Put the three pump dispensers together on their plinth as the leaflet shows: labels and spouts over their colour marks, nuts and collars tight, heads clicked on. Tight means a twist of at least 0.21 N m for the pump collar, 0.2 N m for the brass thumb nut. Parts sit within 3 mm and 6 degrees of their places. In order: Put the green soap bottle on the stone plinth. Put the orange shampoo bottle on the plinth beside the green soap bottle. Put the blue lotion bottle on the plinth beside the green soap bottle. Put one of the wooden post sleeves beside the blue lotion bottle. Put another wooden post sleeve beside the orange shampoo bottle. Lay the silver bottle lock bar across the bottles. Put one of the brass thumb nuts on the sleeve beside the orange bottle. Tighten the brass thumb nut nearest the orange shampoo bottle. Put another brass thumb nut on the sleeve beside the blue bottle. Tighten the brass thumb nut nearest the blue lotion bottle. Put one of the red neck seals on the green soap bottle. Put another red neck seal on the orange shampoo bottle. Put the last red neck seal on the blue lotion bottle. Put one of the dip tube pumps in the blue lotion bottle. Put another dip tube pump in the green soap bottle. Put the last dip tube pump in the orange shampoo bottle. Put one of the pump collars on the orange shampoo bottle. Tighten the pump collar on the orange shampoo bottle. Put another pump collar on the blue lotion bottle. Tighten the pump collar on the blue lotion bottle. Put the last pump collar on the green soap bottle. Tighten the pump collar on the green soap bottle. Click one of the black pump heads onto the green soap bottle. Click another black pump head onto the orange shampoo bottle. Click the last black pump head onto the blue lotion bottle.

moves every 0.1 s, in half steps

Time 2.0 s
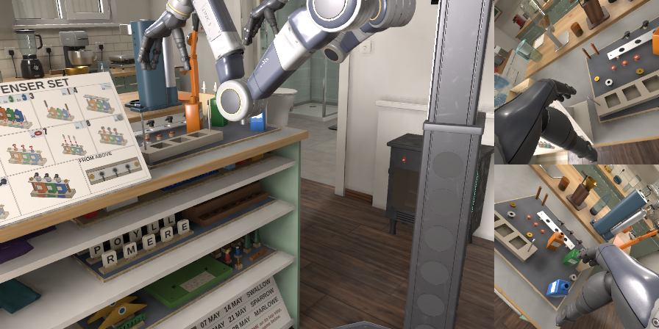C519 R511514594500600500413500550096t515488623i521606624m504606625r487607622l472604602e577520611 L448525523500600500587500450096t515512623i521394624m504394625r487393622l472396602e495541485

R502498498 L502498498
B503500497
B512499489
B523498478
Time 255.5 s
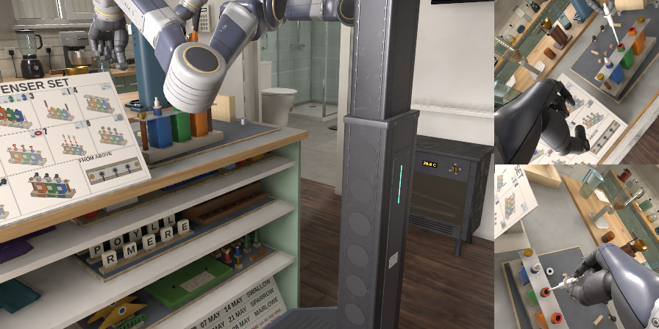C519 R445520560501600499400501508002t515535624i516557625m507546563r490542556l478542551e524489614 L425525494500600500543500410022t517479606i516427608m506457574r490460566l478461560e476522427

R506522501
R504534500
R502544500
R502562500
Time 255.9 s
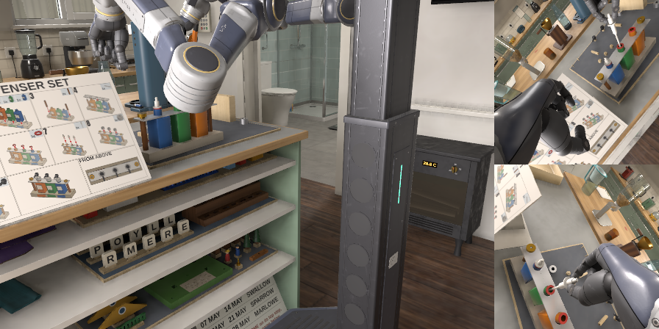C519 R445529560501600499400501508002t515535624i516557625m507546563r490542556l478542551e524494615 L425525494500600500543500410022t517479606i516427608m506457574r490460566l478461560e476522427

R504574502e509536507
R504566500
R504550500
R504538500
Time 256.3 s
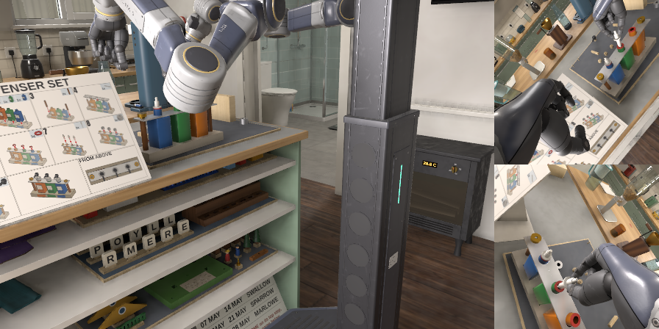C519 R445543560501600499400501508002t515535624i516557625m507546563r490542556l478542551e525501616 L425525494500600500543500410022t517479606i516427608m506457574r490460566l478461560e476522427

R504530500
R504526500
R502526500
R502524500
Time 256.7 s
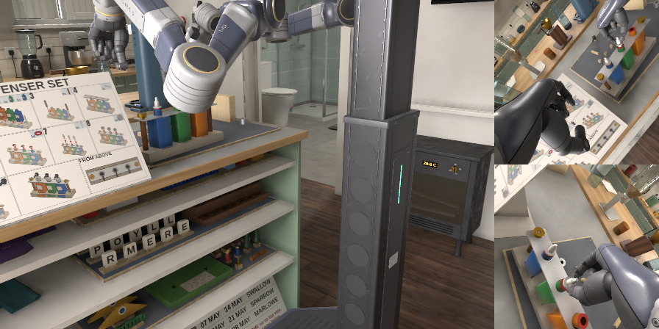C519 R445549560501600499400501508002t515535624i516557625m507546563r490542556l478542551e526505616 L425525494500600500543500410022t517479606i516427608m506457574r490460566l478461560e476522427

R504520500
R504510500
Re500496500
hold
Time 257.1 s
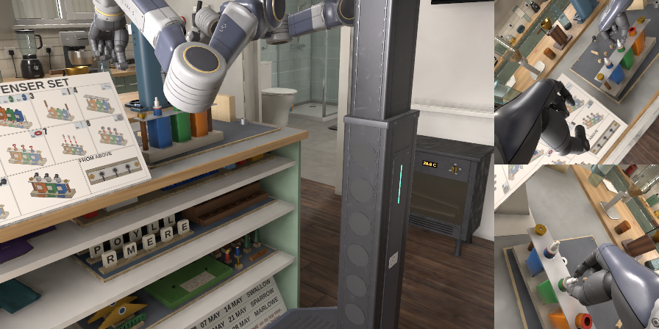C519 R445551560501600499400501508002t515535624i516557625m507546563r490542556l478542551e526506615 L425525494500600500543500410022t517479606i516427608m506457574r490460566l478461560e476522427

hold
Rt502512496i502489496r500501500
Rt501504499i501496499
Rt500499500i500501500r500499500
Rt500498500i500502500r500499500
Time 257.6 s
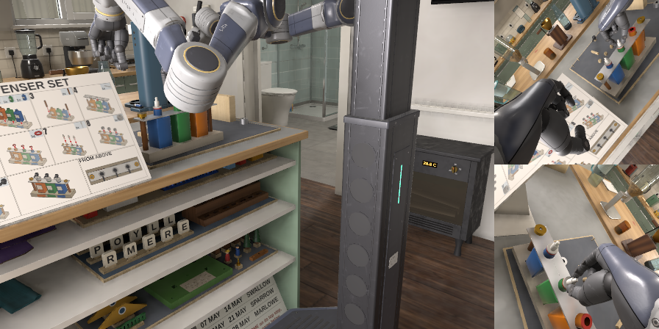C519 R445551560501600499400501508003t515534625i516558626m507546563r490542556l478542551e526506615 L425525494500600500543500410022t517479606i516427608m506457574r490460566l478461560e476522427

R502484500t500497500i500503500
R502468502t500496500i499504500
R505456508t500494500i499507500m500499505r500500503l500498504
R506454518500502500500t500498500i499504500m500500505r500499504l500499503
